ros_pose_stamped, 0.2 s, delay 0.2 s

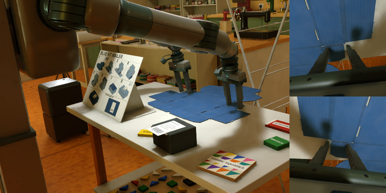R 809 -116 16, 20 6 -98, 0 100 7, 56. L 808 230 16, 15 -6 -99, -1 100 -7, 56. Base. Camera -246 -1100 516, 49 82 -29, 84 -54 -10
right_pose: {position: {x: 0.8094, y: -0.1165, z: 0.0164}, orientation: {x: 0.003, y: 0.995, z: 0.032, w: 0.098}}
right_gripper: {position: 0.0564}
left_pose: {position: {x: 0.8079, y: 0.2300, z: 0.0160}, orientation: {x: -0.005, y: 0.997, z: -0.033, w: 0.075}}
left_gripper: {position: 0.0562}
base: {forward: 0.0000, left: 0.0000, turn_left: 0.000}

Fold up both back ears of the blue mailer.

right_pose: {position: {x: 0.8095, y: -0.1078, z: 0.0175}, orientation: {x: 0.004, y: 0.994, z: 0.041, w: 0.101}}
right_gripper: {position: 0.0563}
left_pose: {position: {x: 0.8072, y: 0.2209, z: 0.0170}, orientation: {x: -0.006, y: 0.996, z: -0.042, w: 0.077}}
left_gripper: {position: 0.0560}
base: {forward: 0.0001, left: 0.0001, turn_left: 0.000}
